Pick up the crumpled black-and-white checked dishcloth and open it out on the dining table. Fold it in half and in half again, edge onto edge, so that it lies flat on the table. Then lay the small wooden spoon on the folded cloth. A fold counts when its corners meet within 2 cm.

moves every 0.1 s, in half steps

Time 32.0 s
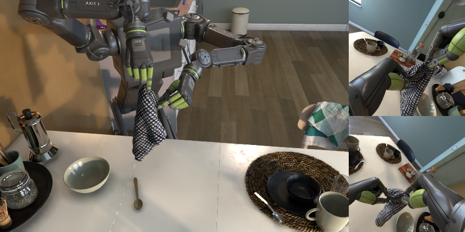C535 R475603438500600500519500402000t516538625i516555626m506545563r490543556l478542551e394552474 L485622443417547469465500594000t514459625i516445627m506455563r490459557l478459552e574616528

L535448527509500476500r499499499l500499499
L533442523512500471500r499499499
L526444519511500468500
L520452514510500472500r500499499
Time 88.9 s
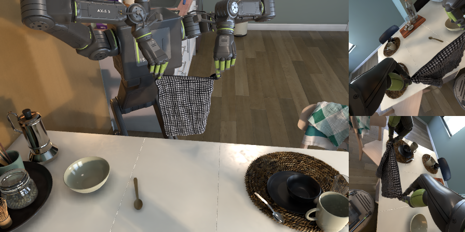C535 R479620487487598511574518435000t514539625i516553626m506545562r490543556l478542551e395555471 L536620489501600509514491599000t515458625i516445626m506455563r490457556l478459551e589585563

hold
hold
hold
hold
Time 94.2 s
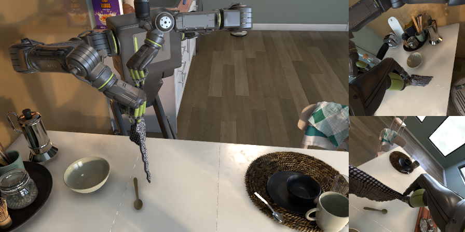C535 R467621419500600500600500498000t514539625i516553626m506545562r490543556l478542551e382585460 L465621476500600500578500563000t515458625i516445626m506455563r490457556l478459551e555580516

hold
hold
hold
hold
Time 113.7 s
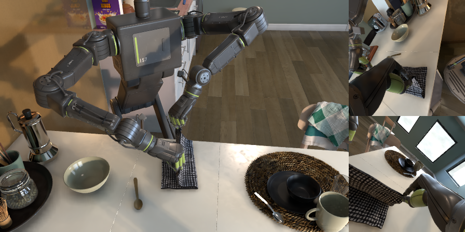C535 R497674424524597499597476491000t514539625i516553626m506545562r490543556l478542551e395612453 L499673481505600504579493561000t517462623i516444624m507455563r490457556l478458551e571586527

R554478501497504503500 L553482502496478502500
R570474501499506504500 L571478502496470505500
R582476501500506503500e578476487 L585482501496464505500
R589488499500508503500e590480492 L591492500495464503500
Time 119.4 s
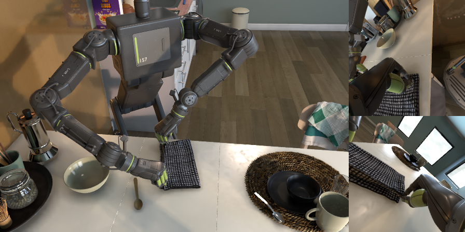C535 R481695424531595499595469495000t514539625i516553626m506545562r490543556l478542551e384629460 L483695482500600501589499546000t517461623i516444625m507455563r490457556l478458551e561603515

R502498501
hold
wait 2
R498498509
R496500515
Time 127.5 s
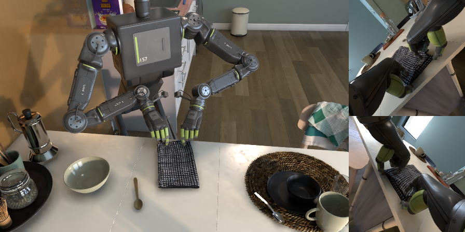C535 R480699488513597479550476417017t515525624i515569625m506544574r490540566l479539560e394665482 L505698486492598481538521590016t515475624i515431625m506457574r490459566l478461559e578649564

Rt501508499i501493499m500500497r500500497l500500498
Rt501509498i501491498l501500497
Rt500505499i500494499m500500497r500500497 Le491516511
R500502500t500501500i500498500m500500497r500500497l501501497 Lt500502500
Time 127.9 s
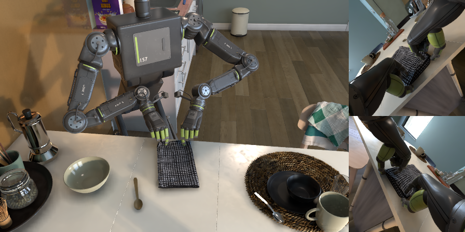C535 R480699487513597479550476417005t516533622i516562624m506544571r490540563l479539557e393665482 L505698486492598481538521590016t515475624i515431625m506457574r490459566l478461559e578650564

R500502500t500498501i500502501m500500497r500500497 L499506502
R500504500m500500497r500501498 Lt500503500
Rt500497501m500500499l500500499
Ri499501500m500500501r500501501l500500501 Lt500503501
Rt500496501m500500502
Ri499501500m500500503r500500502l500500502
Rl500499502
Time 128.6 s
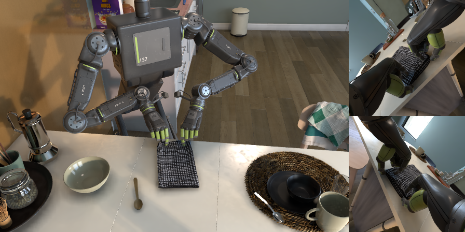C535 R480699487513597479550475417006t515533623i515565625m507543571r490541563l479540557e393665482 L505698486492598481538521590017t515475624i515431625m506457574r490459566l478461559e577650565

Rr500499502
Rt500498501i500499500m500500502 Lt500497500i500504500
R500506497t501508498i502488497m499500500 L498504499t500496500
R502506494t502521492i504476491m500500498r499501498l500501498 L498506496t500495500i500504500
R504504493t504530486i506468484m500500497r500500497 L498504493500500500500t500496500i500504500
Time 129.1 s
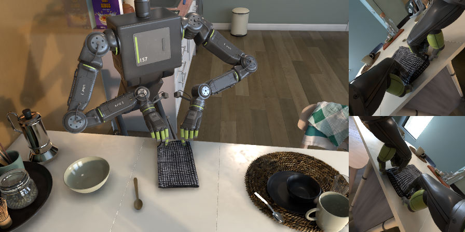C535 R480700487513597479550475417000t516539621i516557623m506543571r490540563l479539557e393665482 L505699486492598481538521590011t515472624i515434625m506457574r490459566l478461559e577651564

R502502494i505474486m500500497l501501498 L498504493t500496500i500504500
R502502494t503524488i505475487m500500497r500500497l501501498 L497504495t500497500i500504500
R504502493t503524488i505475487m500500497l501501498 L497504495t500497500i500505500
R504502493t503525488i505474487m500500497r500500497l500500498 L498502493t500496500i500505500
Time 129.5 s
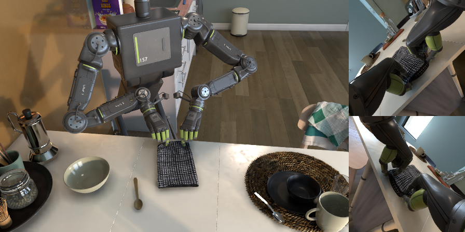C535 R481700486513597479550475417000t516541621i517556622m506543567r490541560l479541554e394665481 L504699485492598481538521590006t515468624i515438626m506457574r490459566l478461559e577651563

R504504493t503526487i505473486m500500497r500501497l500500498 L498504493i501505500
R502504494l500500498 L496504492t500496500i501506500
R501504496t503527487i506472485m500501498 Lt500496500i501507500
R501504496t503527486r499501499l500501499 L497504495t500495500i501508499
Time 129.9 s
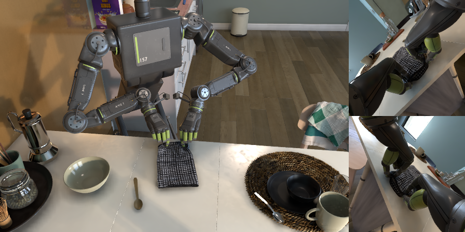C535 R482700485513597479550475417000t516542621i517556623m507544564r490541557l479541552e394664481 L504699483492598481538521590002t515466625i516442627m506457574r490459566l478461559e576651562

Ri506471484m500501499l500501499 L498504496t500494500i501509499
Rt503528486m500501499r499501499 Lt500497499i501506498
Rr500501499 Lt501484495i503518494m500500498r500500499l501499499
Lt503470487i506532485m500500497r500500497l501499498
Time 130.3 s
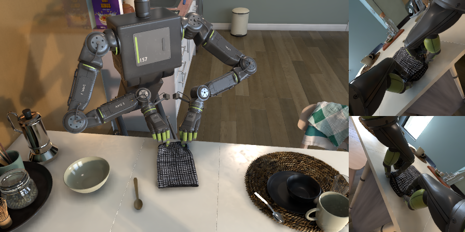C535 R482700485513597479550475417000t516542622i516556623m507545563r490542556l478542551e394664481 L503699483492598481538521590000t515465625i516444626m506457574r490459566l479461559e576651562

Rt503528485i506470484 Lt505460479i509541476l501499497
Lm500500497r500500497
R498504499 L500504500m500500497r500500497l500500498
R498494499i506469483 L501496498m500500497r500500497l500500498
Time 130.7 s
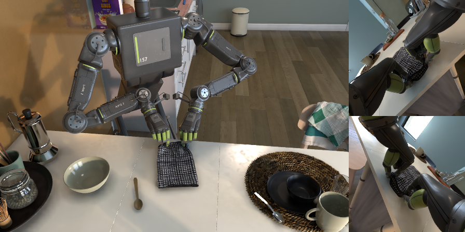C535 R482699485513597479550475417000t516542622i517555624m507545563r490543556l478542551e394664481 L503699483492598481538521590000t515464625i516446626m506457570r490459562l479460556e576651562

R500482497t503529484 L500484497m500500497r500500497l500500498
R499468494502500501500 L501472493m500500497r500500497l500499498
R501460490t503530484 L501464490m500500497l500499498
R500460484i506470482 L499462486500502500500m500500497r500499497l500499498
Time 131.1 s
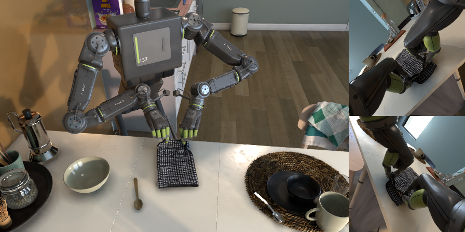C535 R482693483512597480550476417000t516542622i517554624m507545563r490543556l478542551e395663479 L504693481492598481538521590000t515464625i516446626m506456566r490460559l479459553e577649559

R500464482 L498466483m500500497l500499498
R499476489 L500478487m500499498l500499498
R500490497 L501490496m500499498r499499499
Lm500499499
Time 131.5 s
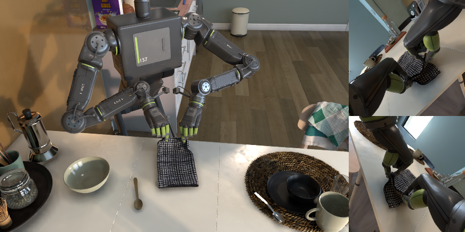C535 R482689480512597480550476417000t516542622i517554624m507545563r490543556l478542551e395662477 L504689478492598481538520590000t515464625i516446626m506455563r490458557l478458551e577647556

Lr500499499
Lr500499499
hold
R500500500
L502500501
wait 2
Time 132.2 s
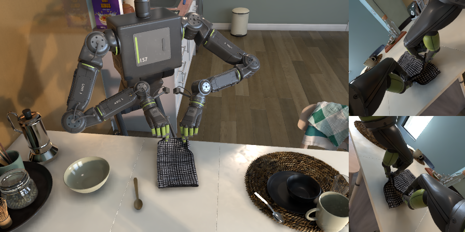C535 R482689480512597480550476417000t516542622i517554624m507545563r490543556l478542551e395662477 L504689478492598481538520590000t515464625i516446626m506455563r490457556l478458551e578647556

hold
R510506506e514502499 L512506510
R523514514e527510502 L526514519
R527520517 L529522522
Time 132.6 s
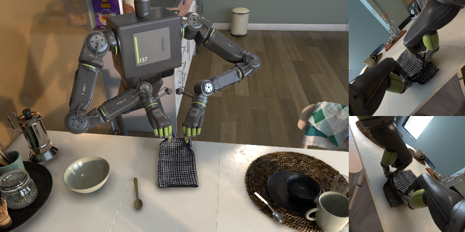C535 R485692482512597480550476417000t516542622i517554624m507545563r490543556l478542551e398663477 L508692481492598481538520590000t515464625i516446626m506455563r490457556l478458551e579646560

R524522518 L525526520
R517522514 L516528516
R509518511 L509526511
R505510507 L503514505
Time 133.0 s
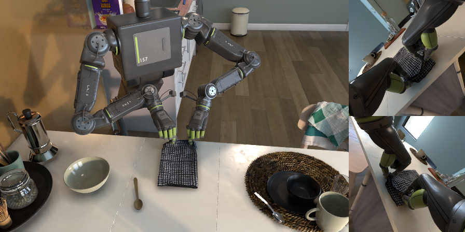C535 R489696485512597479550476417000t516542622i517554624m507545563r490543556l478542551e402666480 L511698484492598481538521590000t515464625i516446626m506455563r490457556l478458551e580646565

hold
hold
hold
R504498501 L499498502500504500500
R512498502500498500500 L500498500500510500500
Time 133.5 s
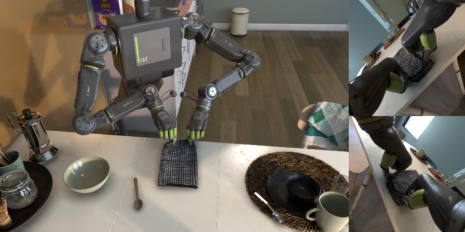C535 R490696485512597480551476417000t516542622i517554624m507545563r490543556l478542551e403666480 L511697484491598481540521589000t516464625i516446626m506455563r490457556l478458551e580646565

R519498503500496500500 L500500500500518500500
R522498502500496500500 L500500500500520500500
R517498501500496500500 L502498501500518500500
R512498502 L500498503500512500500
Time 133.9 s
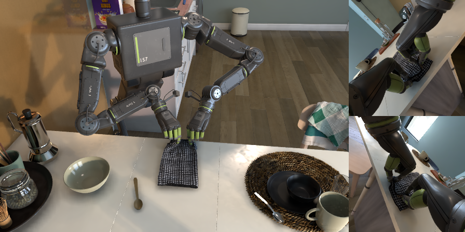C535 R494696485512597480553477419000t516542622i517554624m507545563r490543556l478542551e406667480 L511698484489598483551521583000t516464625i516446626m506455563r490457556l478458551e583641563

R506498502 L499498502500508500500
hold
hold
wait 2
R499496502t503526486i506473485m500500501r500500501
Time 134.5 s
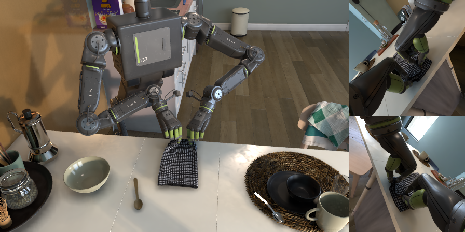C535 R494696485513597480553476419000t516542622i517554624m507545563r490543556l478542551e407667480 L511698484488598483553521582000t516464625i516446626m506455563r490457556l478458551e583639563

Rt501508496i502490495m500498503r500500503l501499503
R499496502t499486501i499512501m500499506r500498508l501497505
R497496500t499478502i499519502m500499506r500499506l500498504
R497494500t498476502i498521502m500500505
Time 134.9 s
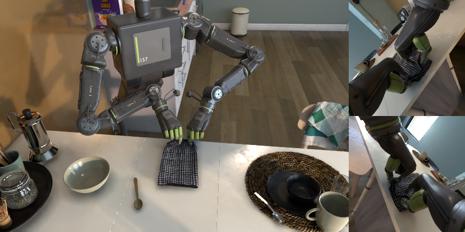C535 R494696485513597480553476419013t516528624i516567625m507544569r490541562l478539556e407667480 L511698484488598483553521582000t516464625i516446626m506455563r490457556l478458551e583639563

Rt499485501i499513501r500500502l500500502
R497492500503500503500t500496500i500504500m500500505r500500502
R494490501506500505500i500499500r500500502
R493488499510500506500r500500502l500500502e503490487
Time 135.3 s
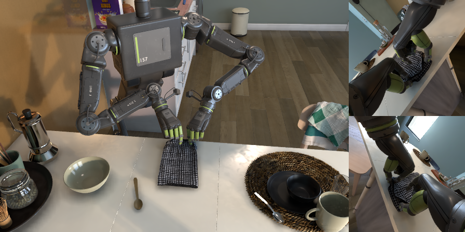C535 R494694485510598483554480418025t515519624i515575626m507544574r490541565l478539557e407667480 L511698484488598483553521582000t516464625i516446626m506455563r490457556l478458551e583640563

R491486498512500507500
R488486498512500507500r500499501
R492488501510500506500l501500501
R494492501
